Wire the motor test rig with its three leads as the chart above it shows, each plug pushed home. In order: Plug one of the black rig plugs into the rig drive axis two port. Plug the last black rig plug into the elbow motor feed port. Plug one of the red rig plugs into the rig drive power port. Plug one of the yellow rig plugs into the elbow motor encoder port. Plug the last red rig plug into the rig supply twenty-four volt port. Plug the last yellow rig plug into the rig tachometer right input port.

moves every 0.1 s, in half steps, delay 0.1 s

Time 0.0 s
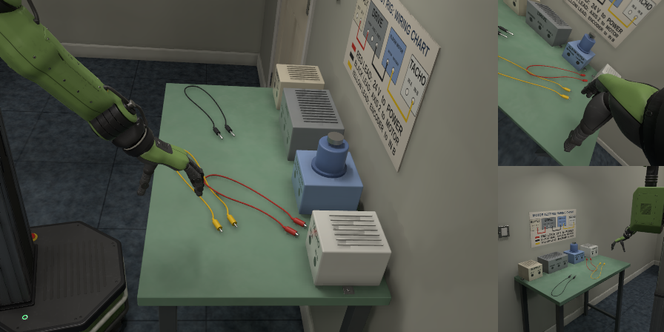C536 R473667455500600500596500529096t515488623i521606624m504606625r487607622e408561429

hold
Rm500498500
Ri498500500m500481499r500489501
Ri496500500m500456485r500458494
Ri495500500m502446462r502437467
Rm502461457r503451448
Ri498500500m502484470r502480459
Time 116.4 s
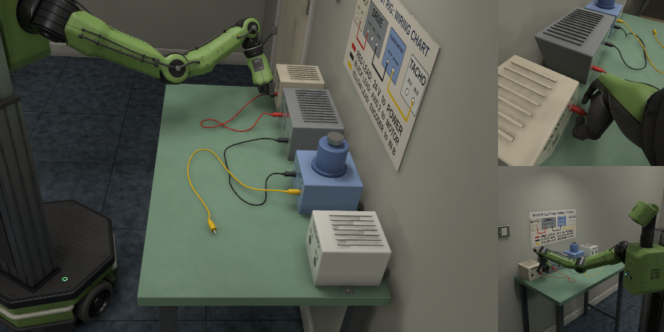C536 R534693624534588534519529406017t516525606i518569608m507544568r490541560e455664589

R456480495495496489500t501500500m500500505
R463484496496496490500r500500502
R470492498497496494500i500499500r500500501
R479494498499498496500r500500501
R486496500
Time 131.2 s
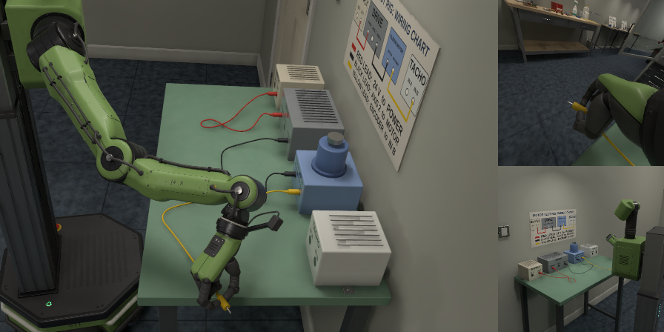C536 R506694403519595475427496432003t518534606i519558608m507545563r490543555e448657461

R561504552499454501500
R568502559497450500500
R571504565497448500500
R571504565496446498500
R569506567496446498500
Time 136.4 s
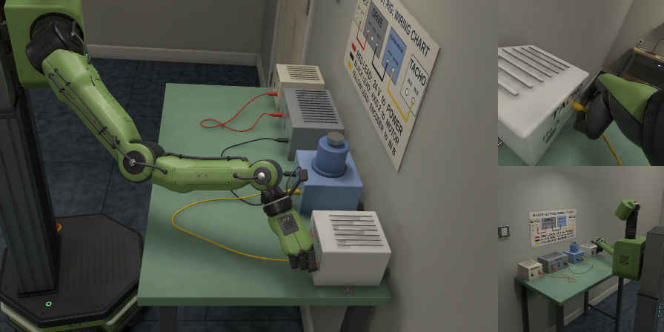C536 R551699436533594498529488405002t517534606i519558608m507545563r490543555e456667476

R518494507
R515494507
hold
hold
R507498504497498500500t502507497i502492496
R501500504t501500500i500499500
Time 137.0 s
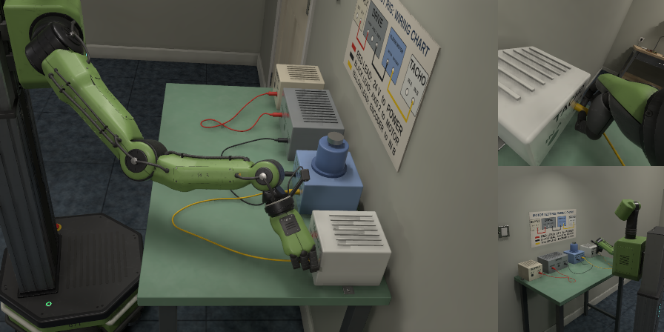C536 R552699436534594499528489405002t515535605i518558608m507545563r490543555e457666477

R500500503497498500500t500498500i500501500
Rt500497500i500502499
R497494500499500501500t500496500i500502499
R490484498497502503500t500493501i499508499m500499503r500499503
R476472495494504503500t501493502i499509499m500499506r500498506
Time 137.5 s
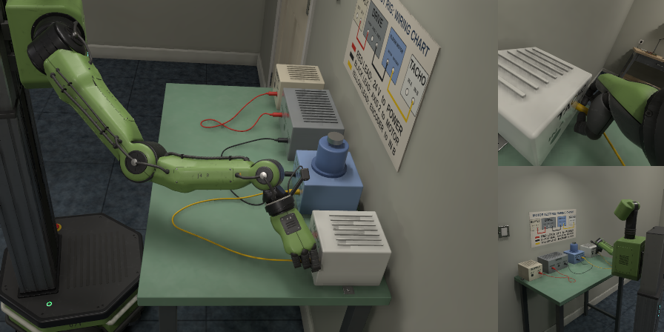C536 R552698437534594498529487405007t516532605i518562608m507545563r490543555e456667476

R462464492491506505500t501496501i499506500m500500506r500497506
R453464492490508507500t501498500m499500506r500499506
R451470495490510507500i500499500m499499505r500500505
R458480499493508507500m500499504
R469486502494506506500
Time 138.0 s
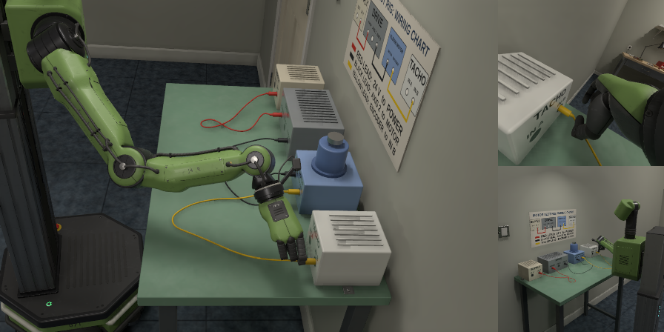C536 R543690435530595489524481405017t517525606i517570608m506544572r490540564e449668470

R482492501
R490494501m500500501
R496498501499500501500
hold
R499500501
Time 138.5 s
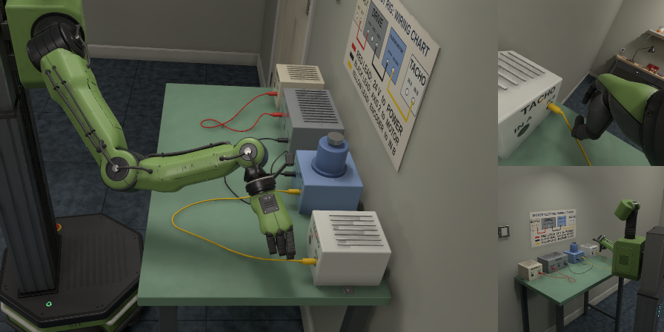C536 R538688435527595485522479405016t517525606i517569608m506543574r490540566e447668468

hold
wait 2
R495488491499504501500t499492501i499509500
R488474481496506501500t498486507i498513506
R479454470493508501500
R477440461492510500500i499506505
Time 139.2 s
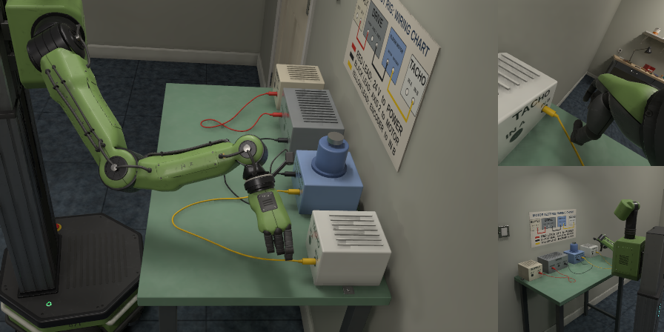C536 R536685432526595483520478405032t515515611i516579612m506543574r490540566e446667467

R474424453490510498500
R473416449487510498500
R473420451489510497500
R477432458492508497500
R482452470493506498500
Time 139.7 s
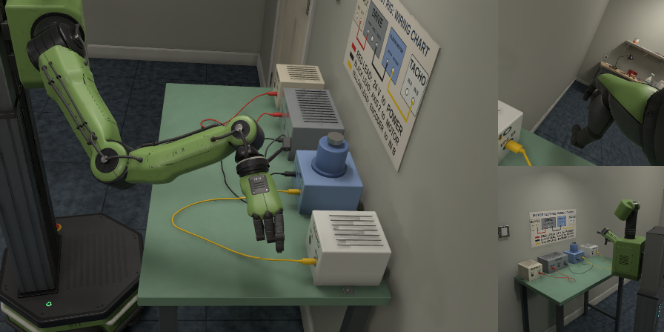C536 R529664419525592472510468406037t515511613i515583615m506543574r490540566e445656459

R486468480
R493482490497502500500
hold
hold
hold
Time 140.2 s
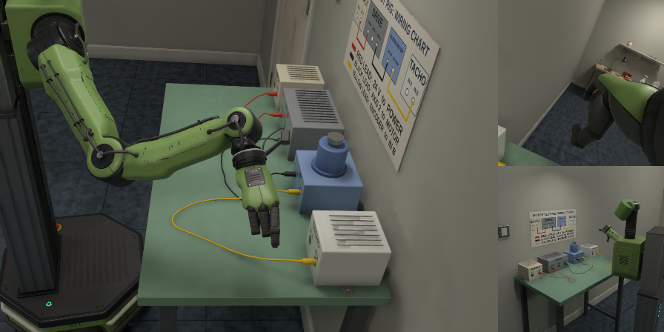C536 R527660416525592469508466406037t515511613i515583615m506543574r490540566e444654457

hold
hold
hold
hold
hold
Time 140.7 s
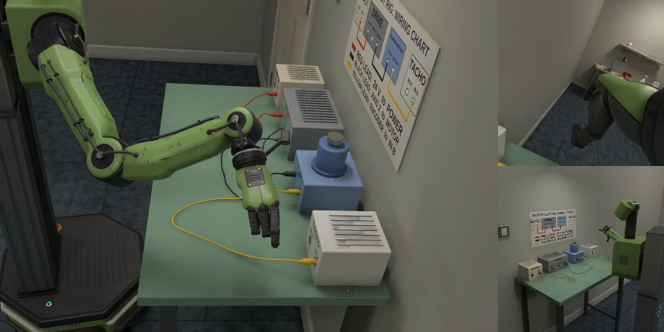C536 R527660416525592469508466406037t515511613i515583615m506543574r490540566e444654457

hold
hold
hold
hold
hold
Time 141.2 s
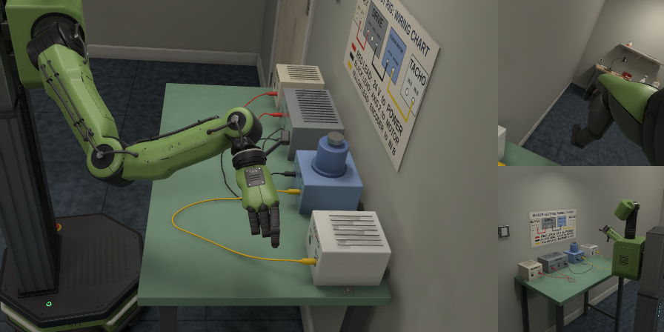C536 R527660416525592469508466406037t515511613i515583615m506543574r490540566e444654457

done
